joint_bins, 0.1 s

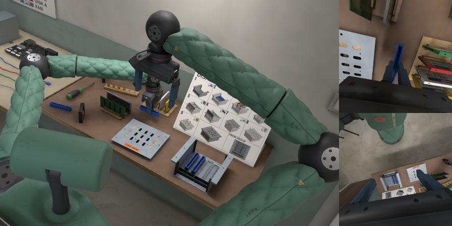R joints 132 29 -75 112 -41 105 -85, 425 3 484, 0 0 -100, 0 100 0, 110. L joints 105 47 -104 97 99 -86 -36, 826 265 55, 1 0 -100, 100 9 0, 14. Torso joints 504. Base. Camera -243 -411 1034, 70 37 -61, 55 -82 13

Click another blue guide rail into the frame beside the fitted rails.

128 128 128 128 128 128 128 255 129 123 130 131 129 127 153 0 128 128 128 128
